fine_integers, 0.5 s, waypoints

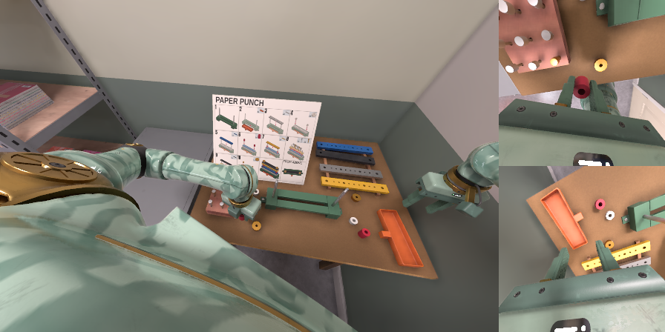R 541 -276 190, 0 -1 -100, -22 98 -1, 52. L 265 176 109, 1 -1 -100, 0 -100 1, 27. Base. Camera 91 40 654, 53 33 -78, 53 -85 0
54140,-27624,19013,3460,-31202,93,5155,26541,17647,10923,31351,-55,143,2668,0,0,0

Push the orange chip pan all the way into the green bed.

52627,-28010,13199,-5781,-30874,56,5155,26546,17689,10902,31353,-57,137,1874,-6,-15,-1
